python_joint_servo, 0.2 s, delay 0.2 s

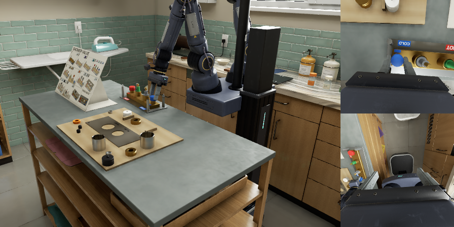R joints -50 31 0 74 -13 90 51, 371 70 346, 0 0 -100, 0 -100 0, 110. L joints 80 0 34 146 -81 24 113, 186 413 69, 2 29 -96, 100 -7 0, 34. Torso joints 561. Base. Camera -947 1272 563, 70 -60 -38, -65 -76 1
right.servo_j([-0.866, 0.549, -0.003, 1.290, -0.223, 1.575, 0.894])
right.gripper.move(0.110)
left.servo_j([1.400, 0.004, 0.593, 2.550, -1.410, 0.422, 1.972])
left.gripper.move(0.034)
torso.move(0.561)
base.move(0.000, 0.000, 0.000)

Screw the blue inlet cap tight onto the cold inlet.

left.servo_j([1.402, 0.003, 0.591, 2.548, -1.402, 0.420, 1.960])
left.gripper.move(0.045)
